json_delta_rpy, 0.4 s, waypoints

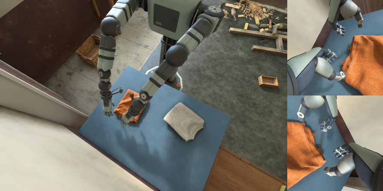R 659 -78 901, -5 0 -100, 92 40 -5, 49, tips 12 8 104, 18 71 105, 3 70 105, -11 71 102. L 648 47 901, -9 1 -100, -91 40 9, 50, tips 13 -8 104, 18 -71 105, 3 -71 105, -10 -71 102. Base. Camera 744 256 1748, -30 -23 -93, -51 86 -5

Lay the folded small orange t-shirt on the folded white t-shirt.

{"right": {"position": {"x": 1.4, "y": 22.3, "z": -12.5}, "rotation": {"roll": 2.3, "pitch": 4.0, "yaw": -2.2}, "grip": 0.67, "thumb": {"thumb_x": 0.0, "thumb_y": -2.2, "thumb_z": 0.0}, "index": {"index_x": 0.0, "index_y": 1.9, "index_z": 0.0}, "middle": {"middle_x": 0.5, "middle_y": 2.4, "middle_z": 0.0}, "ring": {"ring_x": 0.0, "ring_y": 2.4, "ring_z": 0.0}}, "left": {"position": {"x": 1.1, "y": 3.4, "z": -12.1}, "rotation": {"roll": -2.7, "pitch": 2.9, "yaw": 2.0}, "grip": 0.67, "thumb": {"thumb_x": 0.0, "thumb_y": 2.7, "thumb_z": 0.0}, "index": {"index_x": 0.0, "index_y": -3.1, "index_z": 0.0}, "middle": {"middle_x": 0.5, "middle_y": -1.5, "middle_z": 0.0}, "ring": {"ring_x": 0.0, "ring_y": -2.7, "ring_z": 0.0}}}
